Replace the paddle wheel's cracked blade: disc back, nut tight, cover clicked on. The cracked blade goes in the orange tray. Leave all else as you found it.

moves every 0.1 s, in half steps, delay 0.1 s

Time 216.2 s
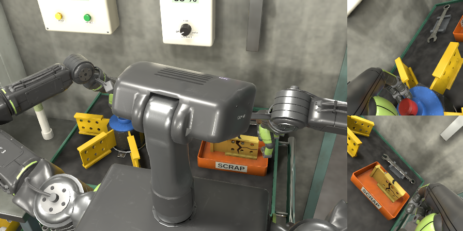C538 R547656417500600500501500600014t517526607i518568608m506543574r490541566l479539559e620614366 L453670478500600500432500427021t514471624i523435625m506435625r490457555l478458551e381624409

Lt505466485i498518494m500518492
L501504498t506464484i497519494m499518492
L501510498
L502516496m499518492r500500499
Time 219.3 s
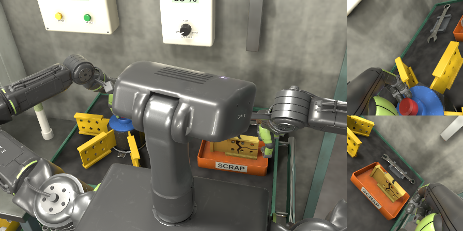C538 R547655417500600500501500600014t517526607i518568608m506543574r490541566l479539559e620614366 L453670478500600500432500427029t516475625i524431625m506431625r490457556l478458551e381624409

Lt499506500i500495500m500495500r500502506l501502505
Lr500501504l500501503
Lt500499500i500501500r500500504l500500503
L502496496t500499500r500500502l500500503
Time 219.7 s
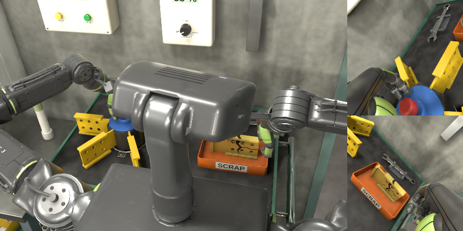C538 R547656417500600500501500600014t517526607i518568608m506543574r490541566l479539559e620614366 L453670478500600500432500427045t515484625i524423625m506423625r490459562l478461556e381624409

L502488496r500500502l501500502
L502474496t500506500i500494500m500494500r500500502
L500456496t500513500i500487500m500487500r500500502l501500501
L495444491r500501501
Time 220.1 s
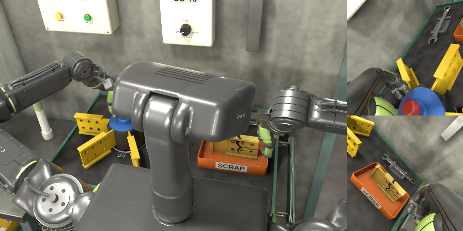C538 R547656417500600500501500600014t517526607i518568608m506543574r490541566l479539559e620614366 L453667478500600500432500427050t515486625i524420626m506420625r490459565l479461559e381623409

L479440473r500501501
L461444455
L455450448
L458456451
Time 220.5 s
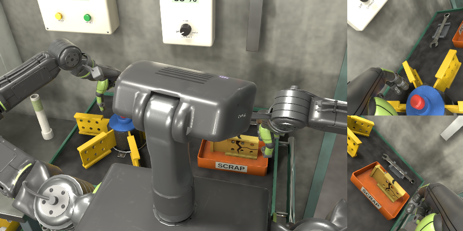C538 R548656417500600500501500600014t517526607i518568608m506543574r490541566l479539559e620614366 L447655472500600500432500427069t515496625i524411626m506411625r490460566l479461559e378623404

L470468463
L482480477
hold
L500496496
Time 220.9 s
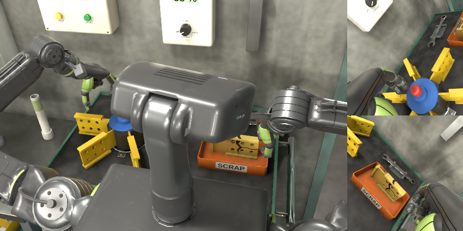C538 R547655417500600500501500600014t517526607i518568608m506543574r490541566l479539559e620614366 L441649466500600500432500427070t515496625i524411626m506411625r490460566l479461559e374626398

hold
hold
hold
hold
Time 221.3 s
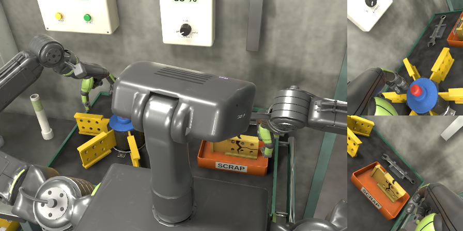C538 R547656417500600500501500600014t517526607i518568608m506543574r490541566l479539559e620614367 L441649465500600500432500427070t515496625i524411626m506411625r490460566l479461559e374626398

hold
hold
hold
hold
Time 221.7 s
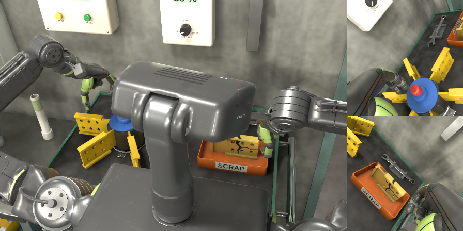C538 R547656417500600500501500600014t517526607i518568608m506543574r490541566l479539559e620614367 L441649465500600500432500427070t515496625i524411626m506411625r490460566l479461559e374626398

hold
hold
hold
